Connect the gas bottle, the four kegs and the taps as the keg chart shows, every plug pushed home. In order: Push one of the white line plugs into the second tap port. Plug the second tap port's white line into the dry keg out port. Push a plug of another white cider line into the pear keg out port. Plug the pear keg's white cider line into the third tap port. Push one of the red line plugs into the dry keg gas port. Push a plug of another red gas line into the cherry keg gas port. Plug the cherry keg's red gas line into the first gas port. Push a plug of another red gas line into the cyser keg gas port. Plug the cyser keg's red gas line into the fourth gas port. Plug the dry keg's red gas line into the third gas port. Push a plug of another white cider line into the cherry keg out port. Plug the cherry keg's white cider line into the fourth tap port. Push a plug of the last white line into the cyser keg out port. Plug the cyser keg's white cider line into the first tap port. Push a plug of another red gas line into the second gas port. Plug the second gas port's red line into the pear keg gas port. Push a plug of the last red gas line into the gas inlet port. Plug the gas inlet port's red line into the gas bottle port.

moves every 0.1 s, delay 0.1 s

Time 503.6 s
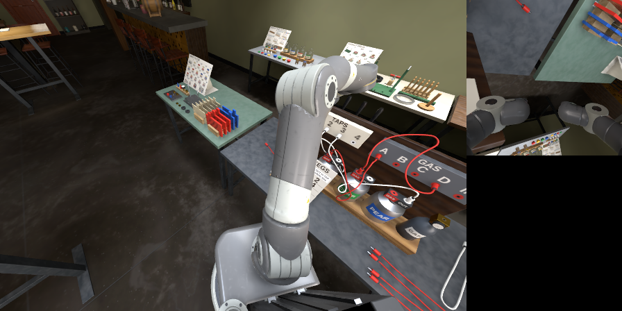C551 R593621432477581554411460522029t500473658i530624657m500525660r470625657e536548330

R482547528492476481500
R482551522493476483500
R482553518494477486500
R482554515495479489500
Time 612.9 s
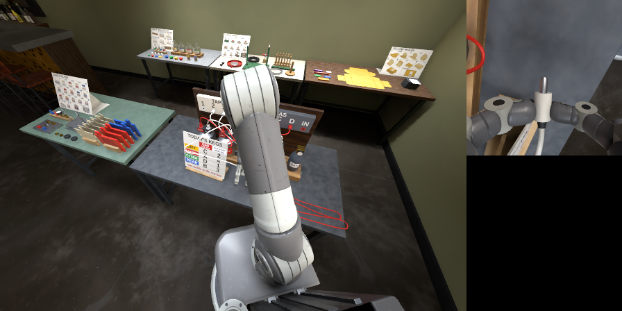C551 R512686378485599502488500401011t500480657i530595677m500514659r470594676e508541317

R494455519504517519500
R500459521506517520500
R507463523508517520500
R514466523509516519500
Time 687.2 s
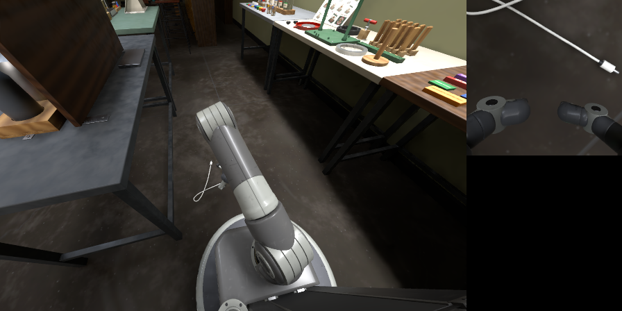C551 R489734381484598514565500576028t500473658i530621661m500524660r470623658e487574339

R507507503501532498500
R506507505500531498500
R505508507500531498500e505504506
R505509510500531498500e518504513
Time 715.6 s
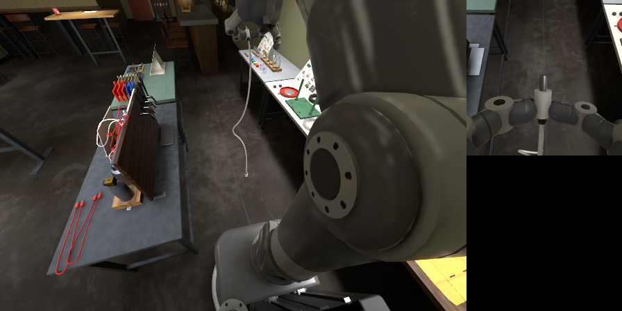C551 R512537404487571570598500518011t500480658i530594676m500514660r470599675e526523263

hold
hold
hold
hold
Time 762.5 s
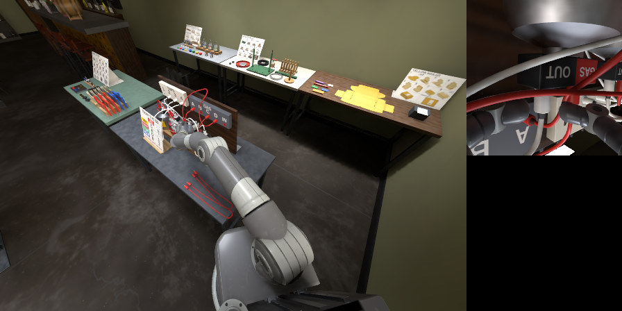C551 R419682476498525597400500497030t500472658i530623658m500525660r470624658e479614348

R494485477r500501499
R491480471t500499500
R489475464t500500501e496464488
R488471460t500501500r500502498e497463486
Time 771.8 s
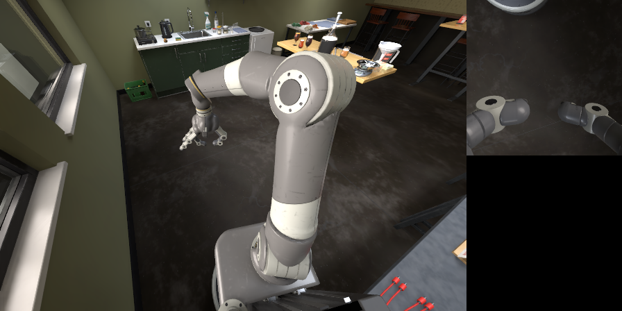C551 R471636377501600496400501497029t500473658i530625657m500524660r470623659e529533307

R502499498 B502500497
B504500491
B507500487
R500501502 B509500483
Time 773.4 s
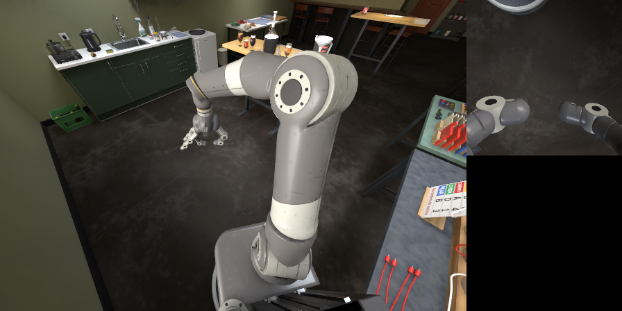C551 R472636377501600496400501497029t500473658i530625657m500524660r470623659e529532308

B538498433
B539497430
B540497427
B542497426
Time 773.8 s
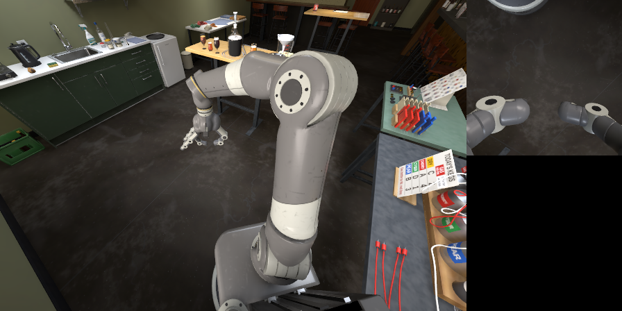C551 R472636377501600496400501497029t500473658i530625657m500524660r470623659e530532308

B543497424
B544497421
B545496420
B546496418
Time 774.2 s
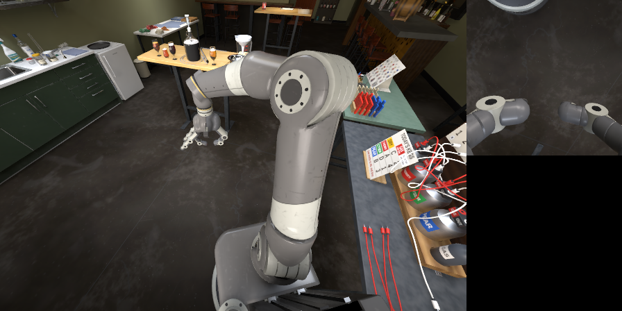C551 R472636377501600496400501497029t500473658i530625657m500524660r470623659e530532307

B546496419
B547496418
R501500500 B548496417
B548496416
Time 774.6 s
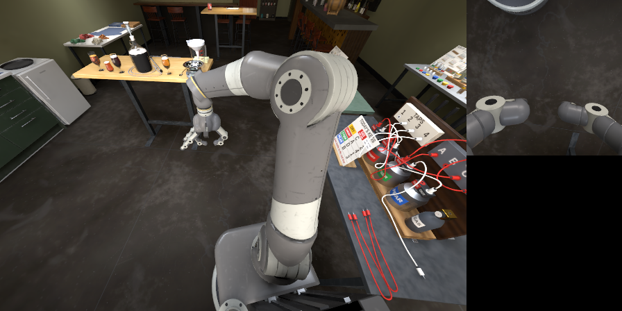C551 R472636377501600496400501497029t500473658i530625657m500524660r470623659e530532308

B548496416
B548496415
B548496415
B547496416
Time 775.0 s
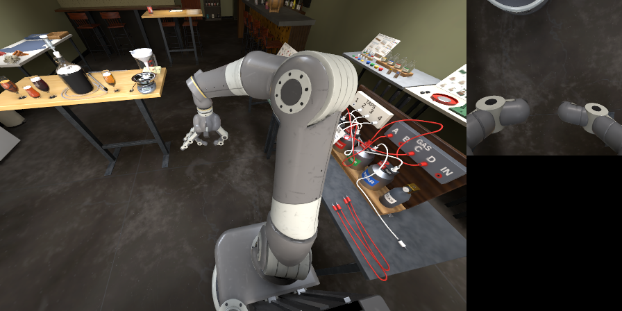C551 R472636377501600496400501497029t500473658i530625657m500524660r470623659e530532308

B547496417
B547496418
B547496419
B545496420
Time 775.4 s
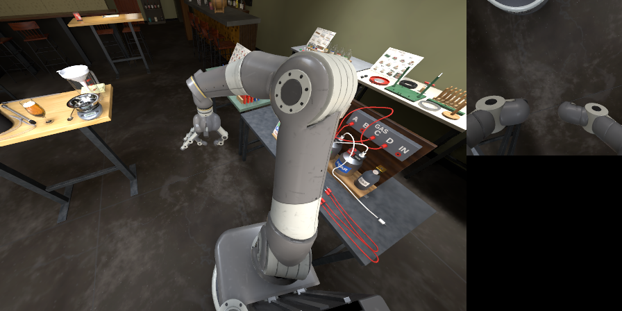C551 R472636377501600496400501497029t500473658i530625657m500524660r470623659e529532308

B544496422
B543496424
B542496427
B541496428
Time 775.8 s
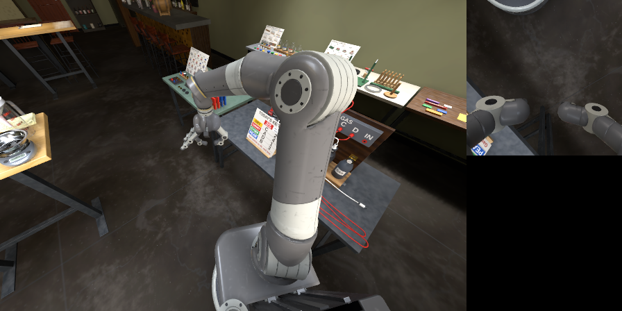C551 R472636377501600496400500497029t500473658i530625657m500524660r470623659e531532310

B540496431
B538497434
B536497439
B535497440
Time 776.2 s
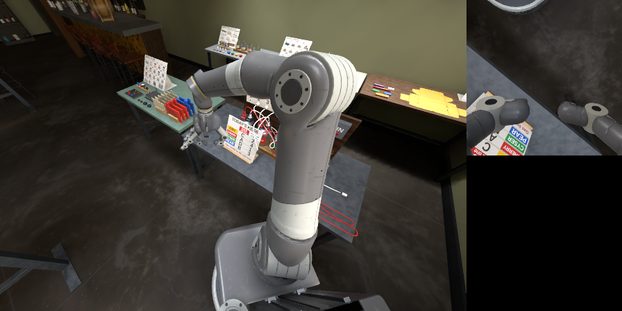C551 R472636377501600496400500497029t500473658i530625657m500524660r470623659e529533307

B533497444
R500500500 B531498448
B529498453
B527498456
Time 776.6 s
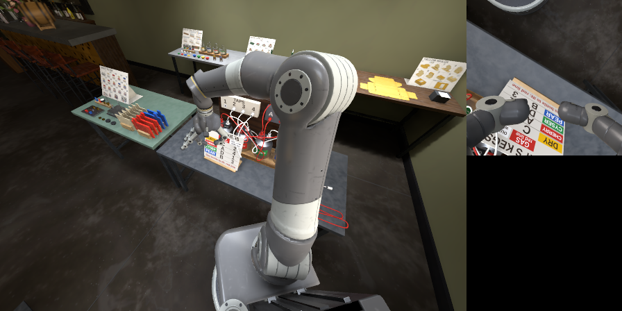C551 R472636377501600496400500497029t500473658i530625657m500524660r470623659e529533307

B525498460
B522498465
B520499469
B518499472
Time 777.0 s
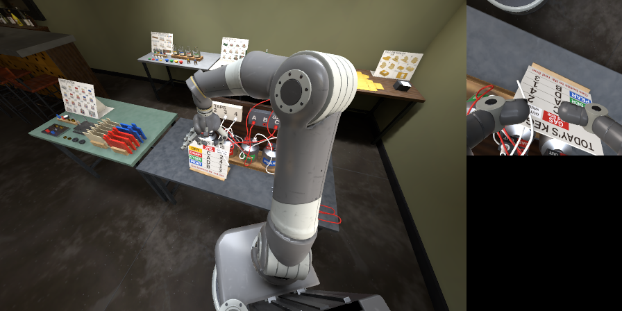C551 R472636377500600496400500497029t500473658i530625657m500524660r470623659e529533307

B516499475
R500500500 B513499478
B510499483
R499499498 B508499486
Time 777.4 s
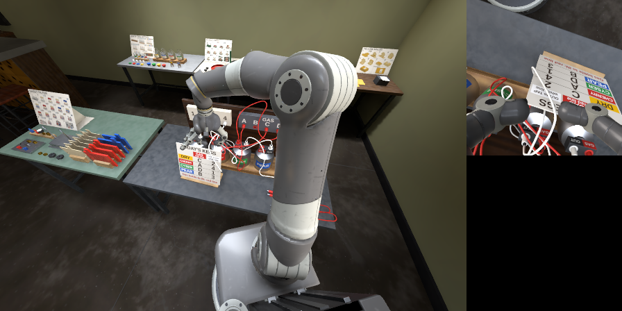C551 R472636377500600496400500497029t500473658i530625657m500524660r470623659e529533307

B506499489
B503499493
hold
hold
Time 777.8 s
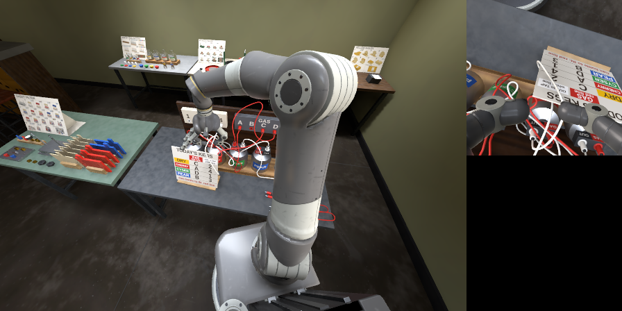C551 R472636377500600496400500497029t500473658i530625657m500524660r470623659e529532307

R502486500 B500500500
R505471500
R515459495
R526456490
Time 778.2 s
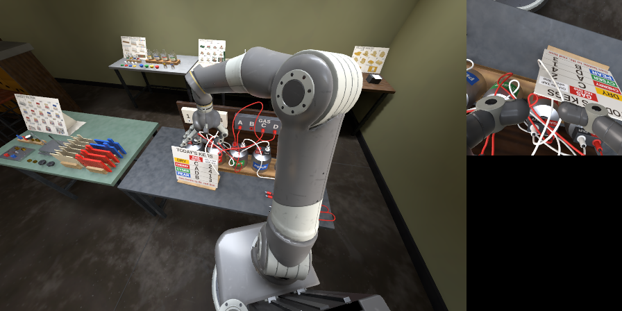C551 R473627377500600496400500497029t500473658i530625657m500524660r470623659e530530301

R539464485500503499500
R549476481500507498500
R553488479500513497500
R555496477499519497500
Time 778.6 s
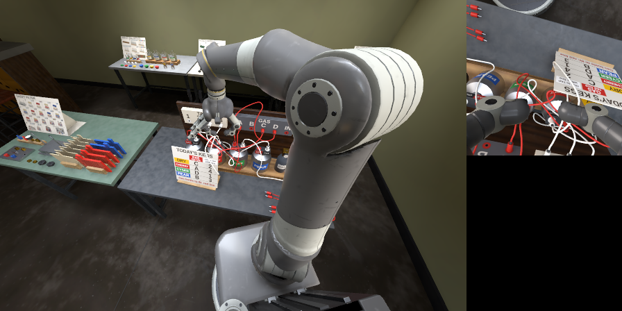C551 R488614371501600497400501502029t500473658i530625657m500524660r470623659e530525285

R556503477498522497500
R555508478497524496500
R555512478496525495500
R554514478495526495500
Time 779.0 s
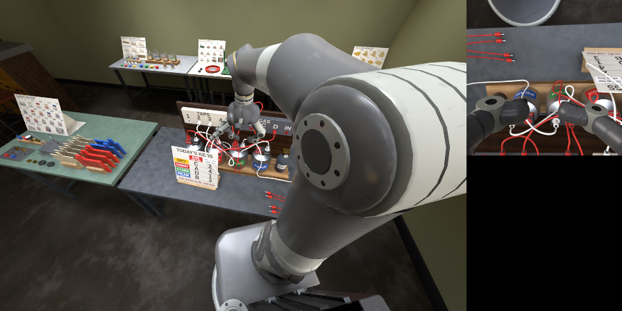C551 R512615361504600495406505533029t500473658i530625657m500524660r470623659e526523269

R554516477494527494500
R553518478493528493500
R552519478492529492500
R552520479491530490500
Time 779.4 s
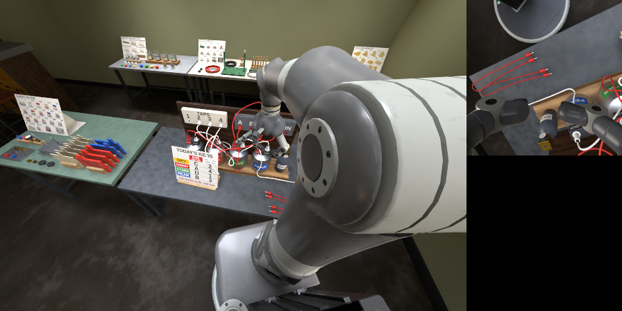C551 R535621351507599485427515567029t500473658i530625657m500524660r470623659e526523267

R549520479490530488500
R545520481491529486500
R540519482493529484500
R537519483496528482500
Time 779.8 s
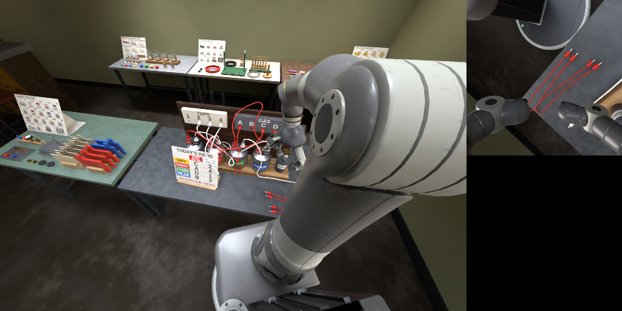C551 R559631340513593466473536589029t500473658i530625657m500524660r470623659e534524277

R535521486502526481500
R532523490508522480500
R528524495514514482500
R524526501519505485500
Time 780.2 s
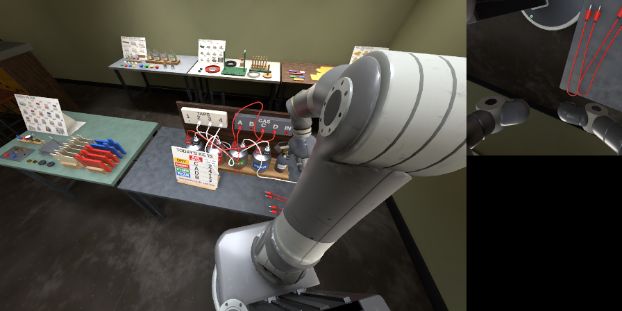C551 R572639335523590463514535593029t500473658i530625657m500524660r470623659e536524279

R521529509520496488500
R521532517519490490500
R521536526515489491500
R522540532511489493500
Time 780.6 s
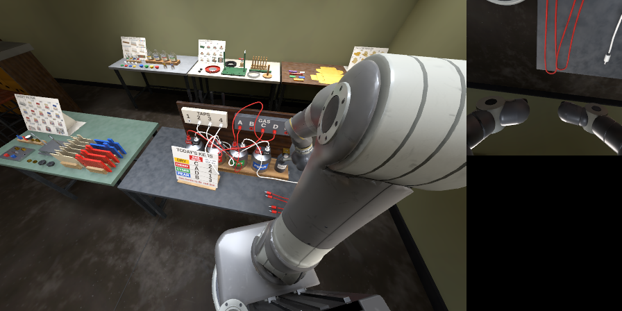C551 R584653340542590491515503599029t500473658i530625657m500524660r470623659e536524279

R522543536507490495500e535512544
R521542536504492496500e538518549
R520539533502494497500
R518536530500495498500
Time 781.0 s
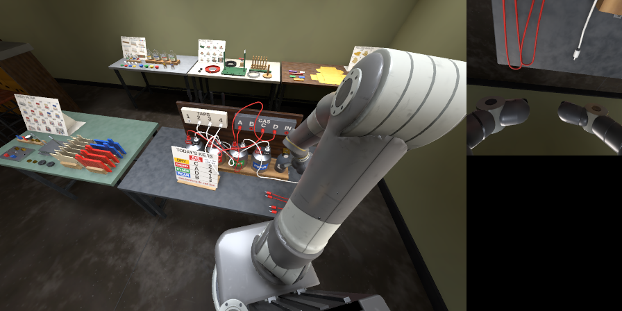C551 R593669353548588502505495600029t500473658i530625657m500524660r470623659e548529294

R517533526500495498500
R516531523500497499500
R515530521500498499500
R515530520
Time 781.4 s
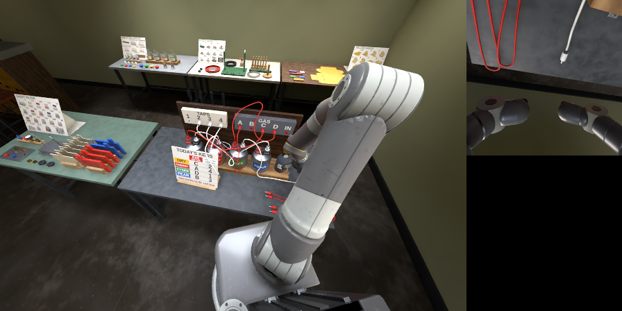C551 R601684365549587503499497600029t500473658i530625657m500524660r470623659e559539312

R515531518
R516532517e518527524
R516533516
R517534515
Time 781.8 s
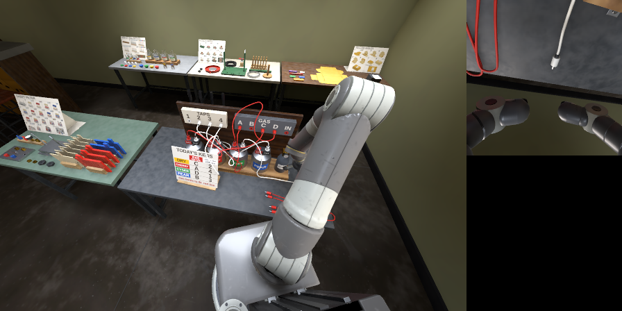C551 R608697373550586503498497600029t500473658i530625657m500524660r470623659e566551324

R517536514
R517538512
R518539510
R517538508
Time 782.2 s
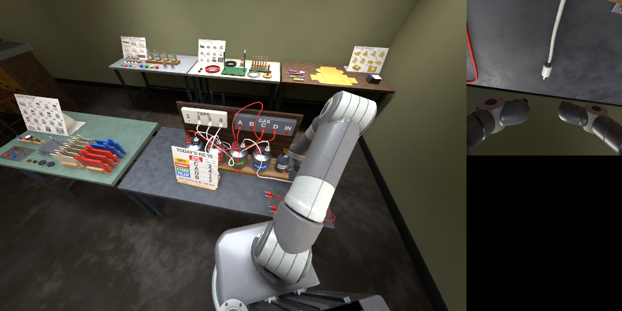C551 R616713379550586503499497600029t500473658i530625657m500524660r470623659e572565334

R514533504
R510525502e511522507
R505513501
R502504500
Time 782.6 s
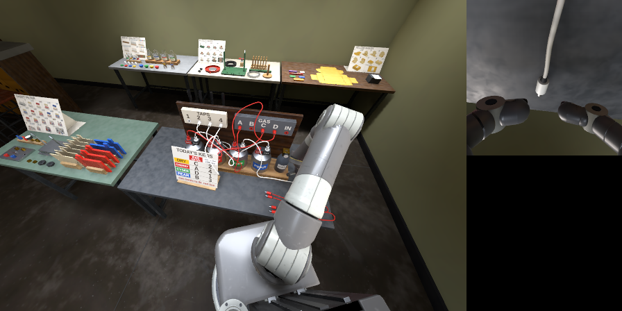C551 R623727381550586503498497600029t500473658i530625657m500524660r470623659e577577339

hold
hold
R505507500500503503500
R510513500500507506500
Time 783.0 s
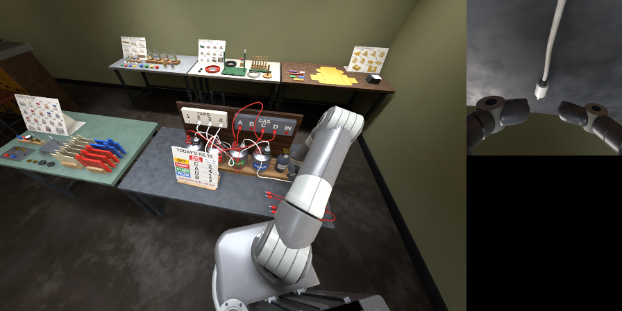C551 R624729381550587504499496600029t500473658i530625657m500524660r470623659e580579339

R512515501501508508500
R512514501501507508500
R511514500500505505500
R510515500500503503500
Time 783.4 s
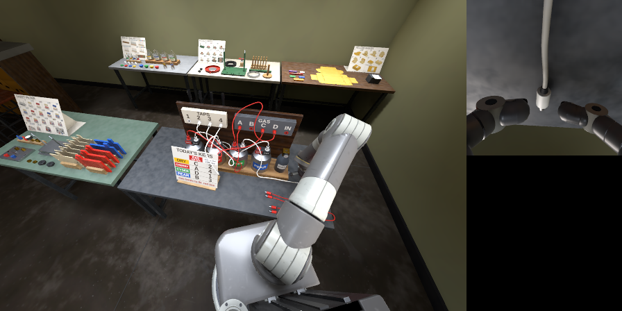C551 R628734381541591500509496600029t500473658i530625657m500524660r470623659e587584336

R507513500
R505511499
R502509500
R500507501
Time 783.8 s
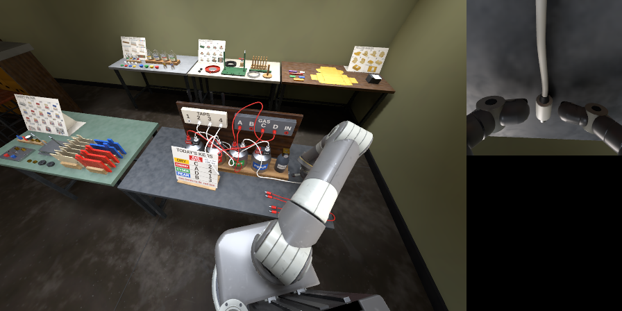C551 R631740381539592498512497599029t500473658i530625657m500524660r470623659e590590336

R500504500
Rt500500501
R499504500t500504501m500495500r500502498
hold
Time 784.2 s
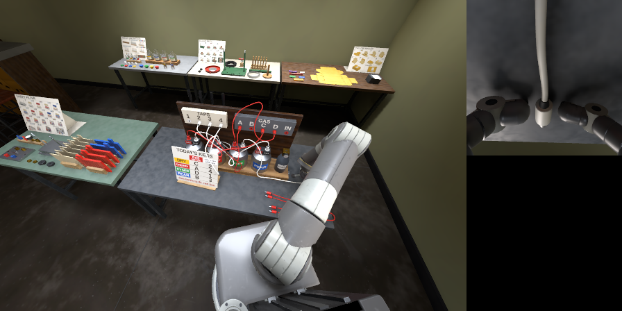C551 R632742381539592499512496599028t500473657i530626656m500524660r470623659e591591337

Rm500495500
Rt500503501m500495500
Rm500495500
Rt500503501m500495500
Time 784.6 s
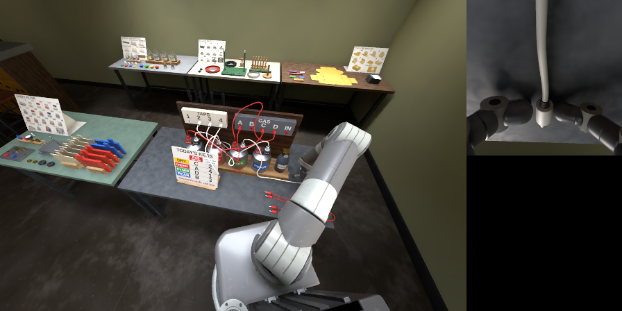C551 R632742381539592499512496599018t500477657i530626656m500518660r470622660e591591337

Rt500503501m500495500
Rt500499501m500499500
Rt500503498i500497503m500492495r500501499
Rt500509496i500493506m500483490r500497502
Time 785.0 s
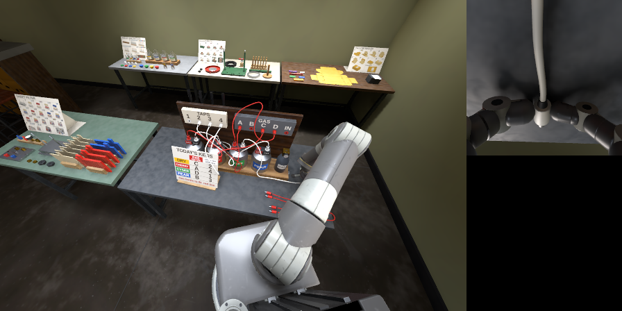C551 R632741381539592499512496599014t500478657i530626656m500516661r470622660e591591337

R499504500t500513493i500491508m500478486r500493505
Rt500512494m500480488r500492506
Rt500514494m500479488r500495504
R500504499i500490508r500498501
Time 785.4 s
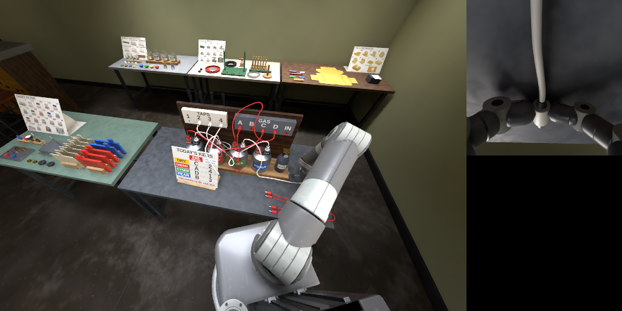C551 R632742382539592500512495599011t500479656i530624657m500513659r470611668e591591337

Ri500490508
Rr500499500
Ri500493506m500478487r500495503
Rr500493504
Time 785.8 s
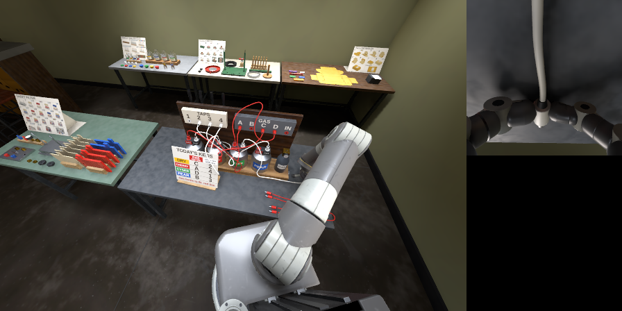C551 R632742382539592501512494599010t500480656i530623658m500513659r470608670e591591337

hold
Ri500491508r500496502
R500503498i500490508r500496502
R500499498
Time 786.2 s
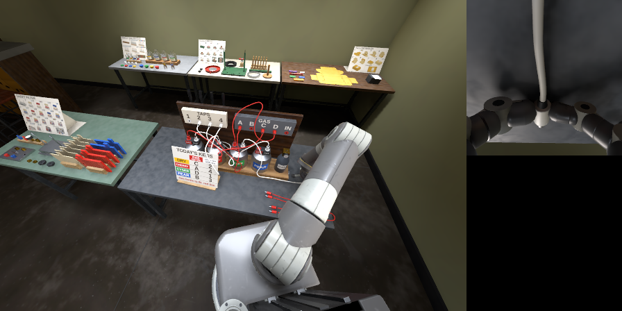C551 R632742382539592501512494599010t500480656i530623659m500514659r470601673e591591337

R500493498i500488509r500496502
R500487497i500488509m500478486
R500482498
R499478500t500512494i500498501m500480488r500498501
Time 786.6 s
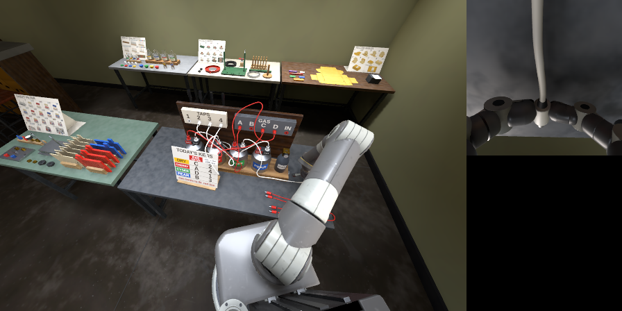C551 R632738381539592500512495599010t500480657i530609669m500514660r470598675e590588335

R499477500t500508496i500501499m500485492r500497501e501484491
R500480500t500505498i500502499m500490495r500497501
R501487499i500504497
R500494500r500499500
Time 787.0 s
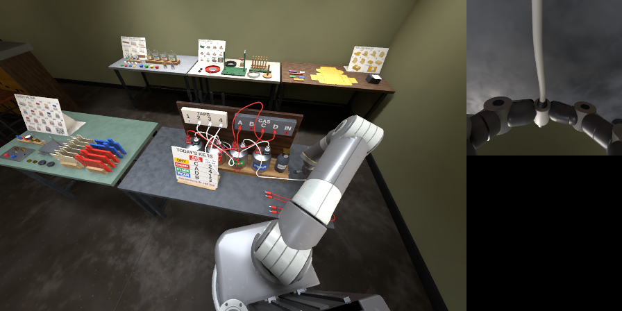C551 R631729381539592499512496599011t500480657i530602674m500514660r470595676e590581332

R500499500i500504497
hold
hold
hold
